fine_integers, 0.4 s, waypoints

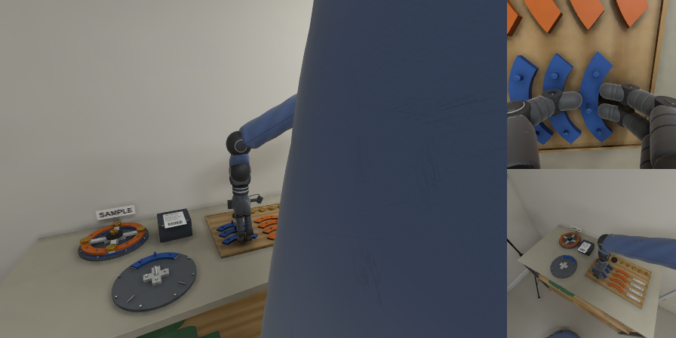R 748 -146 12, -1 -1 -100, -95 31 0, 21, tips 0 -24 158, 15 20 160, -15 20 160. Base. Camera 64 229 491, 82 -51 -26, -53 -85 -1
74766,-14588,1205,18447,-25312,27,2113,0,-2392,15811,1517,1955,16031,-1517,1986,16019,0,0,0

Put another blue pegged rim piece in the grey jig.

74542,-13886,5298,16906,-26369,-15,642,0,-1619,15487,1517,1354,15795,-1517,1379,15790,13,61,9
